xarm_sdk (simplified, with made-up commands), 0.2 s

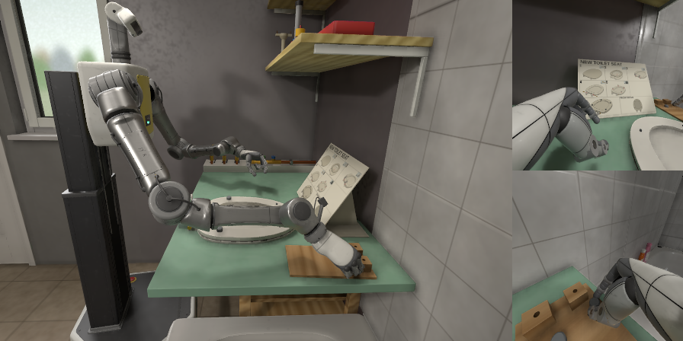R 734 -564 807, 53 22 -82, 37 -93 -1, 8, tips 16 33 134, 17 65 136, 7 48 70, -10 45 62. L 601 58 900, 13 -69 -71, -96 10 -27, 21, tips 14 -26 134, 16 -77 135, 7 -47 80, -11 -43 71. Base. Camera 329 -1107 1281, 20 93 -30, 98 -21 2
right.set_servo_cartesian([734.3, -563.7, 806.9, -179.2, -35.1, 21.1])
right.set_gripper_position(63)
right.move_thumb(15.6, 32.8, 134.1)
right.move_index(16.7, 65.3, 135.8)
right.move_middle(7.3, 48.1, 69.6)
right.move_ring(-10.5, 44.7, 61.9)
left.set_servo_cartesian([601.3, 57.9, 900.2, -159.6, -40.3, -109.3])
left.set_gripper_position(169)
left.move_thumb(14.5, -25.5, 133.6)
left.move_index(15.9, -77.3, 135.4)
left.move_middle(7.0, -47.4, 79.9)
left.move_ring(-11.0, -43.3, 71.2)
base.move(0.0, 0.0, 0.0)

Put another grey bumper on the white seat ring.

right.set_servo_cartesian([733.0, -558.6, 827.3, -179.4, -34.9, 21.7])
right.set_gripper_position(0)
right.move_thumb(16.1, 38.3, 133.1)
right.move_index(17.7, 59.8, 134.3)
right.move_middle(7.3, 47.6, 70.1)
right.move_ring(-11.4, 46.5, 61.1)
left.set_servo_cartesian([601.0, 58.0, 900.5, -159.5, -40.3, -109.4])
left.move_thumb(14.2, -24.9, 133.6)
left.move_index(15.6, -77.4, 135.4)
left.move_middle(6.9, -47.4, 80.0)
left.move_ring(-11.0, -43.4, 70.7)
base.move(0.0, -0.1, 0.0)
